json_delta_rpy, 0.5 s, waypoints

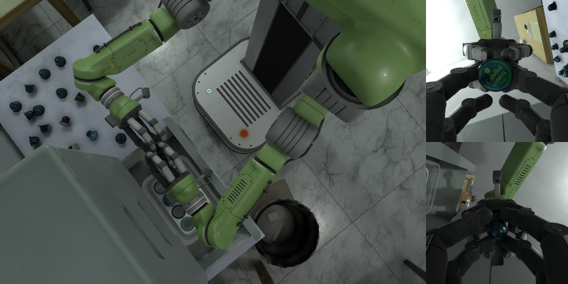R 436 29 255, -9 100 -3, -38 0 92, 8, tips 18 -12 146, 18 12 146, -18 12 146, -18 -11 146. L 453 46 261, 0 -100 -1, 38 1 -92, 23, tips 19 18 147, 18 -21 147, -18 -12 145, -18 11 144. Base. Camera 371 177 1230, -5 -6 -100, -78 63 0

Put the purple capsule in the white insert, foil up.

{"right": {"position": {"x": 1.3, "y": -14.0, "z": -0.9}, "grip": 0.28, "thumb": {"thumb_x": 0.1, "thumb_y": -14.4, "thumb_z": 0.6}, "index": {"index_x": 0.0, "index_y": 15.2, "index_z": 0.7}, "middle": {"middle_x": 0.0, "middle_y": 15.5, "middle_z": 0.8}, "ring": {"ring_x": 0.0, "ring_y": -16.4, "ring_z": 0.0}}, "left": {"position": {"x": -0.1, "y": 10.1, "z": -1.9}, "rotation": {"roll": 1.1, "pitch": -0.2, "yaw": -0.5}, "grip": 0.07, "thumb": {"thumb_x": 0.0, "thumb_y": -5.8, "thumb_z": -2.0}, "index": {"index_x": 0.0, "index_y": 10.2, "index_z": -3.1}, "middle": {"middle_x": 0.0, "middle_y": 0.3, "middle_z": -0.8}, "ring": {"ring_x": 0.0, "ring_y": -0.9, "ring_z": -0.4}}, "base": {"forward": -0.1, "left": -0.1, "turn_left": 0.0}}
